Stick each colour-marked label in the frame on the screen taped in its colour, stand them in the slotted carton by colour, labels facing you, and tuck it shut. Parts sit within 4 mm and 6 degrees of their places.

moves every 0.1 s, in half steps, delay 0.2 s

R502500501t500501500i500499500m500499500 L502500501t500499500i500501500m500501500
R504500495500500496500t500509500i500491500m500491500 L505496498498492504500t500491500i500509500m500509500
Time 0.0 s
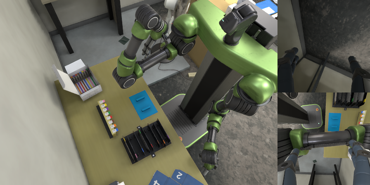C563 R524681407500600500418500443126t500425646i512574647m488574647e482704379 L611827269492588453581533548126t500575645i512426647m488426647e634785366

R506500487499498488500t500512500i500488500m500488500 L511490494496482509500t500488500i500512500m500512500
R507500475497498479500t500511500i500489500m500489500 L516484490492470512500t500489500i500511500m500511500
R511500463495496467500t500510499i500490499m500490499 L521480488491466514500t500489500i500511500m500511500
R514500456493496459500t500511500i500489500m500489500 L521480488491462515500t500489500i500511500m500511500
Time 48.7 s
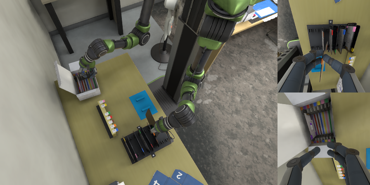C563 R427740402481597484595523522017t500482645i512517646m488516647e508726474 L522738320483598507406486469000t500505644i512492646m488491646e579728392

R618458451473518520500 L393472583472526527500
R617462448473518520500 L391472582472526527500
R615464443473518520500 L391472582471526529500
R614468440473520520500 L391472582469526528500
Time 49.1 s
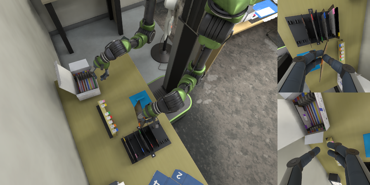C563 R445732394468591474593535508018t500482645i512517646m488517647e516728479 L504733333470595495406469487000t500505644i512492646m488491646e583728399

R614472436470520521500 L392472580469526528500
R613476433470520521500 L392474580472526527500
R603480435473518520500 L402476574475524526500
R585486445476516518500 L418478563479522521500
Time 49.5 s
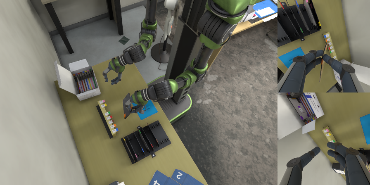C563 R463727384454581465588546491018t500482645i512517646m488517647e519728478 L486728345455588484411456507000t500505644i512492646m488491646e586728400

R561492460483510512500 L441484546483516517500
R534494478490506507500
L485496513
hold
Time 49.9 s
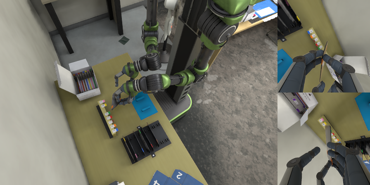C563 R476725375443572460582553478018t500482645i512517646m488517647e521727473 L473725355444580480417448522000t500505644i512492646m488491646e586728399

hold
Lt500484491m500517492
hold
hold
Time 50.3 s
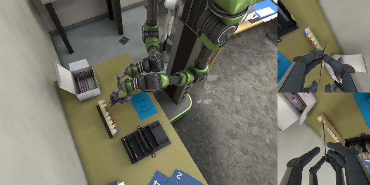C563 R477725374443571460582553477018t500482645i512517646m488517647e521727473 L472725355443580480418447523000t500505644i512492646m488491646e586728399

hold
R493508497
R486518491
R476528485499500502500
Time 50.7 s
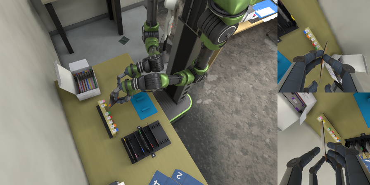C563 R477725374443571460582553477018t500482645i512517646m488517647e521727473 L472725355443580480418447523000t500505644i512492646m488491646e586728399

R472532480
R474532481
R478526485
R488516492
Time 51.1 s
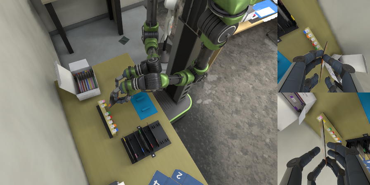C563 R473729371442571460581553477018t500482645i512517646m488517647e520727471 L472725355443580480418447523000t500505644i512492646m488491646e586728399

R495508497
hold
Rt500503500i500496500m500496500
Rt500504500i500495500m500495500
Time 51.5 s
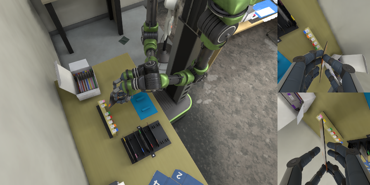C563 R471732370442571460581553477018t500482645i512517646m488517647e520727471 L472725355443580480418447523000t500505644i512492646m488491646e586728399

Rt500504500m500495500
Rt500504500i500495500m500495500
Rt500504500i500495500m500495500
Rt500504500i500495500m500495500
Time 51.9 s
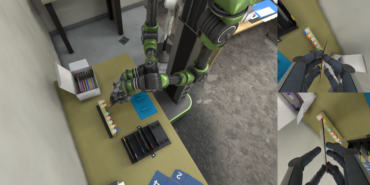C563 R471732370442571460581553477010t500486645i512513646m488512647e520727471 L472725355443580480418447523000t500505644i512492646m488491646e586728399

Rt500504500i500495500m500495500
Rt500504500i500495500m500499500
Rt500504500
Rt500505498i500496498m500494498
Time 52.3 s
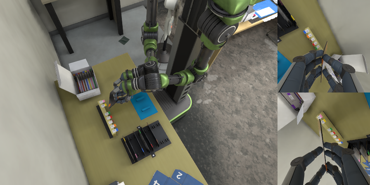C563 R471732370442571460581553477001t500490645i512508647m488508647e520727471 L472725355443579480418447523000t500505644i512492646m488492646e586728399

Rt500511494i500491495m500488495
Rt500515491i500486493m500485493
hold
Rt500515493m500486494
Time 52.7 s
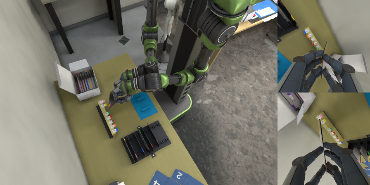C563 R471732370442571460581553477000t500492645i512507647m488507647e520727471 L472725355443579480418447523000t500505644i512492646m488492646e586728399

hold
Lt500492496i500508496m500508496
Lt500499500i500501500m500501500
Lt500501500i500498500m500498500
Lt500502500i500497500m500497500
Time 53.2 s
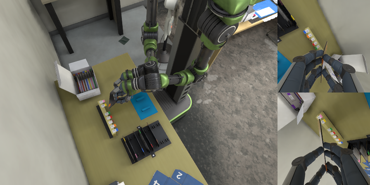C563 R471732370442571460581553477000t500492645i512506646m488507647e520727471 L472725355443580480418447523000t500506644i512492646m488491646e586728399

Lt500503500i500497500m500496500
Lt500503500i500497500
Li500499500m500499500
Lt500503500i500499500
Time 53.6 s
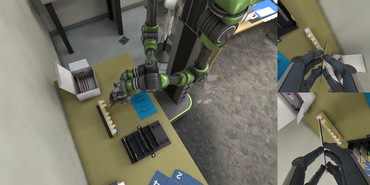C563 R471732370442571460581553477000t500492645i512506646m488507647e520727471 L472725355443580480418447523005t500510644i512488646m488487646e586728399

Lt500504500i500499500m500499500
Lt500504501
L505494504t500503501i500499500
L509488504t500502501
R499498506 L517480506498500499500i500499500
R495498515 L524472505495502497500
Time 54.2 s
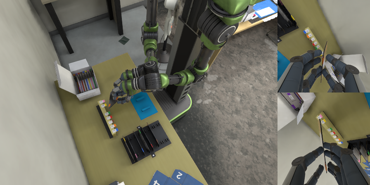C563 R471732370442571460581553477000t500492645i512506646m488507647e520727471 L472724356443580480418447523011t500515645i512486646m488486646e586728399

R485498533499500497500 L529474500486506496500
R473498554 L528480493478510494500
R464496567498498495500 L524492487471514491500
R462496573498498490500 L522502481463518489500
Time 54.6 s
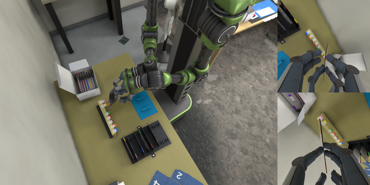C563 R469732374443571459582552477000t500492645i512506646m488507647e520727475 L476721355444579477418450528012t500515645i512486646m488486646e587728400

R463494566500496487500 L519512478458520487500
R466494559499496484500 L518516475456520486500
R468494549499494479500 L518518475456520486500
R470494541498494475500 L515520476456522486500
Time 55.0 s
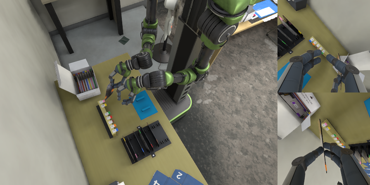C563 R463732384449575458586547478000t500492645i512506646m488507647e520728484 L479722351446577466419464546012t500515645i512486646m488486646e588728401

R472492531498494471500 L515522478456522486500
R476492524497494468500 L514524480453522487500
R479492517498492466500 L513526482453520487500
R481490513497492463500 L512526484456520486500
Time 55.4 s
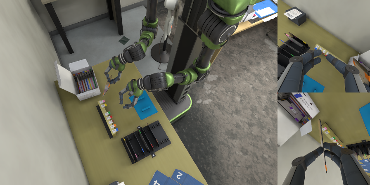C563 R458731390462581456593532481000t500492645i512506646m488506647e519728486 L481725347446570453424484563012t500515645i512486646m488486646e591728402

R482490511497492463500 L510526483456522486500
R480490510498492462500 L509528485456522486500
R480492510498490462500 L509532486456522486500
R480490510498490462500 L506532487455520488500
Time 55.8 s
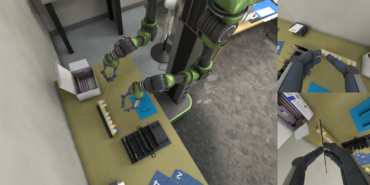C563 R455730391482587453598512485000t500492645i512506646m488506647e517728481 L483730344445561443432507573012t500515645i512486646m488486646e594727404

R482490511498490462500 L506534487453520487500
R482490511498492462500 L505534489453522487500
R480490510498492462500 L504536491454522485500
R480492510496492461500 L503538493456522486500
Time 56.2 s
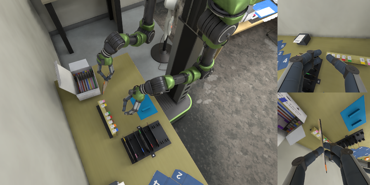C563 R453729393504588452599490490000t500492645i512506646m488506647e511727475 L484735341442550435442531575012t500515645i512486646m488486646e598726406

R480492510496490461500 L503540495456520486500
R480492510497490463500 L500540496456520486500
R480492510497490463500 L499542497456522486500
R480492510498492462500 L499542497456522486500
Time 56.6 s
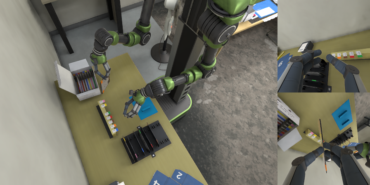C563 R450728394525583451595469495000t500492645i512506646m488506647e503725471 L484741340438537431454553571012t500515645i512486646m488486646e601726408

R480494510498492462500 L497544497455522488500
R480492510498492462500 L496546498455520488500
R482494509496492465500 L496548500455520488500
R488494508497492472500 L495548502454522485500
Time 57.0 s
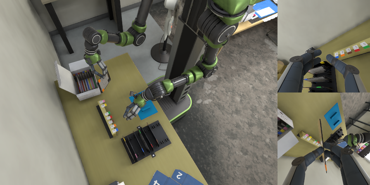C563 R447727395542577452587451500000t500492645i512506646m488506647e496723469 L483747339432526431465571561012t500515645i512486646m488486646e602725408

R492496507498496481500 L492550503454522485500
Rt500514493m500486493 L491550505456522486500
L490552507456520486500
L490554507456520486500
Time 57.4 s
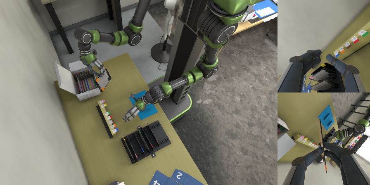C563 R445727397556568452579438503000t500492645i512506646m488506647e489720467 L481756339425513435479588542012t500515645i512486646m488486646e603725408

R502498501 L489550506458520487500
L489544506463518489500
L491534505473514492500
hold
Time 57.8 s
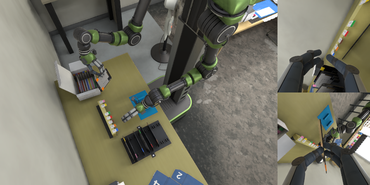C563 R445726397556568452578438503000t500492645i512506646m488506647e489720467 L479764340419504442489597521012t500515645i512486646m488486646e601726407

hold
hold
hold
hold
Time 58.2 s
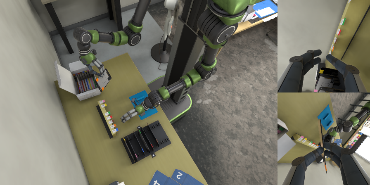C563 R445726397556568452578438503000t500492645i512506646m488506647e489720467 L478767340417502445492599515012t500515645i512486646m488486646e601726407

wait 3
R502498501
hold
hold
L495508497495500497500
L485520493490500493500
L473534487483500490500
L464542483480502486500
L462540482481502489500
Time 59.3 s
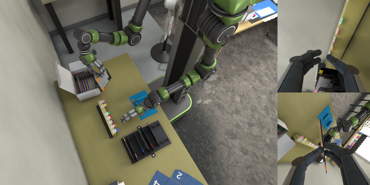C563 R445726397556568452578438503000t500492645i512506646m488506647e489720467 L477769340417502444494599512012t500515645i512486646m488486646e598726405

L464530483485500491500
L467518487490500493500
L472506489t500496500i500503500m500503500
L479502493t500495500i500504500m500504500
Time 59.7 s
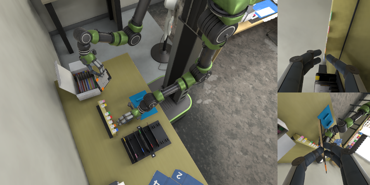C563 R445726396556568452578438503000t500492645i512506646m488506647e489720467 L471774337417501445500600503012t500515645i512486646m488486646e592728402

Lm500504500
L495500497t500495500i500504500m500504500
Lt500495500i500504500m500504500
L500498500t500495500i500504500m500504500
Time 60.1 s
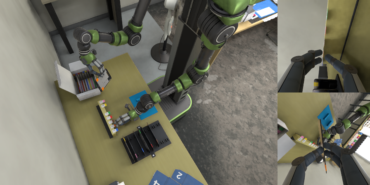C563 R445726397556568452578438503000t500492645i512506646m488506647e489720467 L467776335417502445502600500004t500511645i512489646m488489646e588728400

Li500504500m500504500
Lt500499499i500501499m500501499
Lt500497498i500501499m500502499
Lt500496498i500503499m500503499
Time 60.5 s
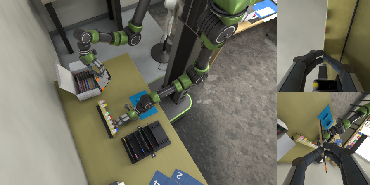C563 R445726397556568452578438503000t500492645i512506646m488506647e489720467 L467776335417502445502600500000t500507646i512492647m488492647e587728400

hold
R503502495t500518491i500484492m500483492 L502496501t500498500i500501500m500501500
R503508484t500519490i500483491m500482491 L502492501t500501500i500499500m500500499
R504514473 L502488501t500502500i500498500m500498500
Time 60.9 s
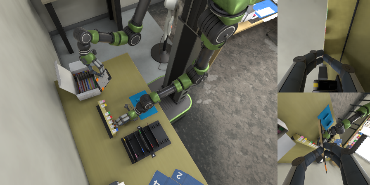C563 R445726396556568452578438503000t500492645i512506646m488506647e489720467 L467776335417502445502600500000t500506645i512493646m488493647e587728400

R503518464 L502482501t500504500i500497500m500497500
R504518462 L511474505t500505500i500495500m500495500
R505518460 L524468511t500508500i500494500m500495500
R504518462500500500500 L533458520504498506500t500508500i500496500m500496500
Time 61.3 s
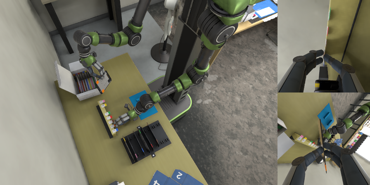C563 R445729392556568452578438503000t500492645i512506646m488506647e489720465 L467774335417502445502600500001t500509645i512490646m488491647e589728400

R504520462 L538450528508494512500t500507500
R504520462 L536444537515490520500
R504520462 L530440540522486528500m500499500
R502518461 L524440542526482534500
